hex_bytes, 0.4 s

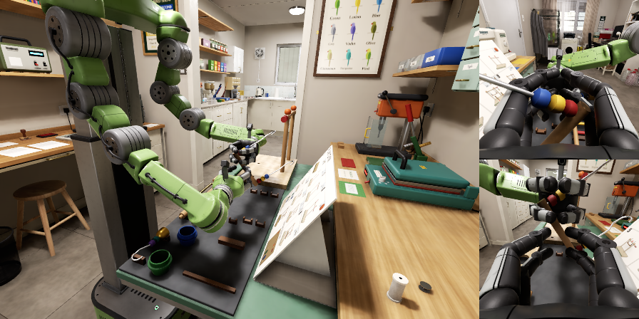R 8 290 693, 30 -2 95, 95 -10 -30, 19, tips 18 -19 147, 18 17 146, -18 17 146, -18 -18 146. L 4 232 700, -30 2 -95, -95 0 30, 0, tips 18 9 145, 18 -7 145, -18 -8 144, -18 9 145. Base. Camera 462, 1 33 94, 100 -3 0

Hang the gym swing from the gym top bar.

7488B184C97C8844FAB778007EF7FE80080E7FE80080E7FE800800800800800800800800800FFF8007FC80780080480D8008088088007FE809800800800
